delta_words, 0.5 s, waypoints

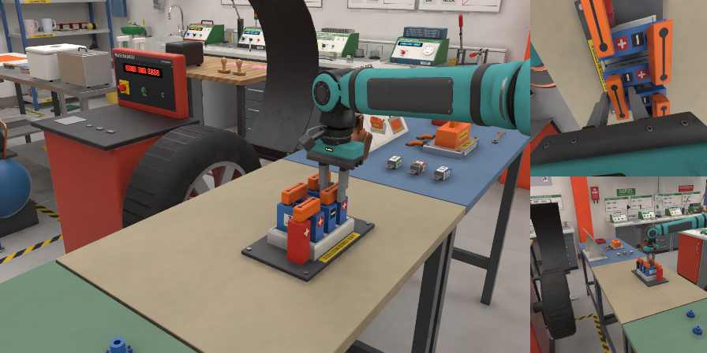R 146 412 931, 0 100 0, -79 0 61, 32. Camera 528, 0 37 93, 100 0 0

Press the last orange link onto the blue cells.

R up 55 tipaway 0
